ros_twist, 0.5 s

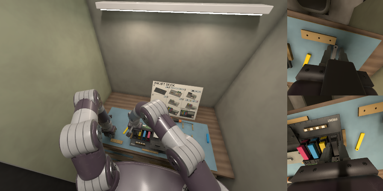R 382 143 66, 0 0 -100, 4 100 0, 25. L 342 331 27, 0 0 -100, -1 100 0, 28. Base. Camera 23 18 836, 70 13 -70, 18 -98 0

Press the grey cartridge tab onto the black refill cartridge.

right_twist: {linear: {x: 0.000, y: 0.000, z: 0.000}, angular: {x: 0.00, y: 0.00, z: 0.00}}
right_gripper: {position: 0.025}
left_twist: {linear: {x: -0.001, y: 0.001, z: 0.000}, angular: {x: -0.01, y: 0.00, z: 0.00}}
left_gripper: {position: 0.000}
cmd_vel: {linear: {x: 0.000, y: 0.000}, angular: {z: 0.000}}
